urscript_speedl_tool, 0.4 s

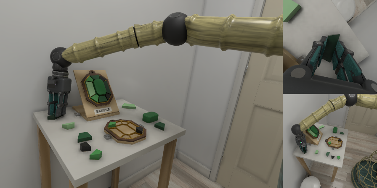R -340 295 668, -4 99 -14, -97 -1 25, 25. Base. Camera 325, 3 26 96, 99 -11 0

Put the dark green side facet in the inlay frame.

speedl(in_tool([0.006, 0.000, -0.022, 0.00, 0.00, 0.00]), a=5)
rq_move(255)
set_base([0.000, 0.000, 0.000])
